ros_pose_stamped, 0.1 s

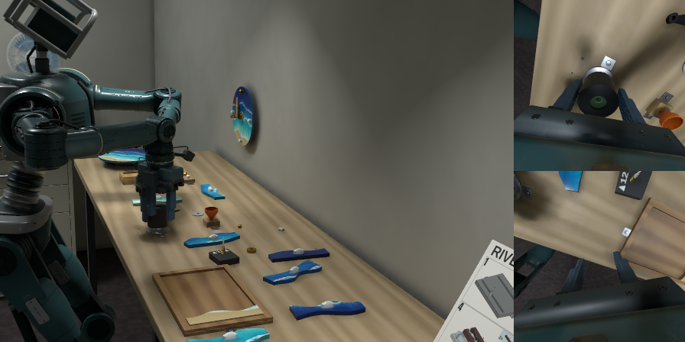R 363 -321 138, 1 0 -100, 77 -64 0, 50. L 340 -61 45, 0 0 -100, 89 46 0, 66. Base. Camera 443 -1934 667, 9 96 -25, 100 -9 2
right_pose: {position: {x: 0.3628, y: -0.3207, z: 0.1381}, orientation: {x: 0.906, y: 0.424, z: 0.003, w: 0.001}}
right_gripper: {position: 0.0503}
left_pose: {position: {x: 0.3396, y: -0.0613, z: 0.0452}, orientation: {x: -0.520, y: -0.854, z: -0.001, w: 0.000}}
left_gripper: {position: 0.0661}
base: {forward: 0.0000, left: 0.0000, turn_left: 0.000}

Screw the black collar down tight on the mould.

right_pose: {position: {x: 0.3628, y: -0.3209, z: 0.1380}, orientation: {x: 0.906, y: 0.424, z: 0.003, w: 0.001}}
left_pose: {position: {x: 0.3401, y: -0.0622, z: 0.0452}, orientation: {x: -0.509, y: -0.861, z: -0.001, w: 0.000}}
left_gripper: {position: 0.0721}
